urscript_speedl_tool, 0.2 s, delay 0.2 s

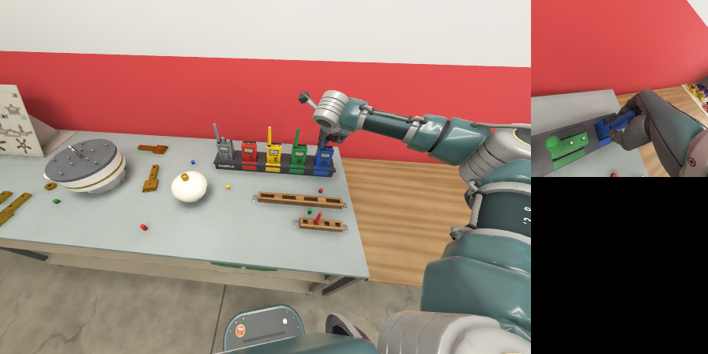R 215 426 515, -9 99 11, 76 0 65, 11, tips 16 28 124, 15 63 125, 7 44 65, -10 42 57, -22 41 52. Base. Head -9 50. Camera 1378, 0 77 64, 100 0 0

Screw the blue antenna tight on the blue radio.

speedl(in_tool([0.002, 0.001, 0.001, 0.24, 0.02, -1.62]), a=5)
rq_move(219)
set_thumb([0.000, 0.000, 0.000])
set_index([0.000, 0.000, 0.000])
set_middle([0.002, -0.001, 0.005])
set_ring([0.000, 0.002, 0.006])
set_little([0.000, 0.000, 0.000])
set_base([0.000, 0.000, 0.00])
set_head([0.00, 0.00])
